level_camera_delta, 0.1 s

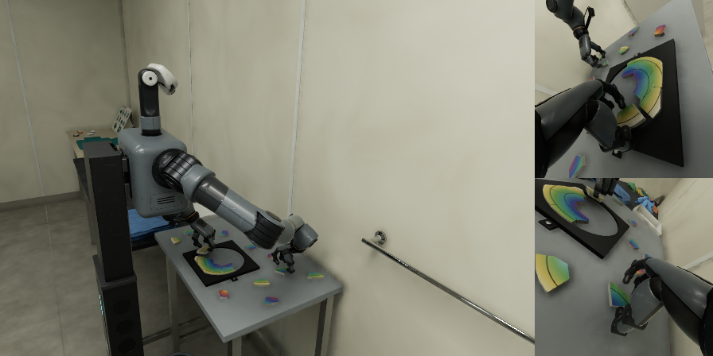R 102 835 1231, 0 100 0, -54 0 84, 29, tips 17 15 108, 27 77 109, 6 43 74, -13 40 66. L -234 821 1331, 5 100 8, -94 2 35, 19, tips 16 -22 108, 26 -69 110, 6 -45 64, -14 -43 58. Base. Camera 854, 1 34 94, 100 -4 0

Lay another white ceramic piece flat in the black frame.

R500501500500500500501t499500500i500500500m500500500r500500499 L500500499499500500485t503480493i499518491r500501500 B500500500
